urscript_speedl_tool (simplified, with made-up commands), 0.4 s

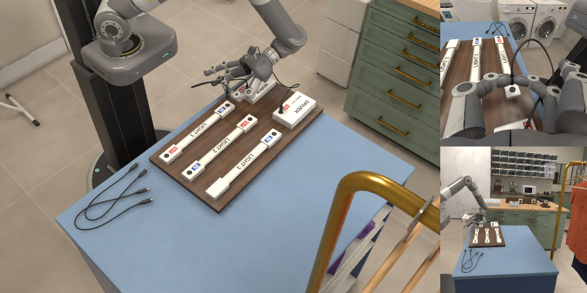R -11 1033 1073, -78 39 -50, -54 0 84, 3, tips 0 -17 159, 30 97 175, 0 10 161, -30 95 176. Base. Camera 1988, -3 77 63, 100 3 0

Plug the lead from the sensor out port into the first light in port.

speedl(in_tool([-0.017, 0.002, 0.006, 0.01, 0.01, 0.01]), a=5)
rq_move(255)
set_thumb([0.000, 0.003, -0.002])
set_index([0.000, -0.004, 0.000])
set_middle([0.000, 0.000, 0.000])
set_ring([0.000, 0.000, 0.000])
set_base([0.000, 0.000, 0.000])
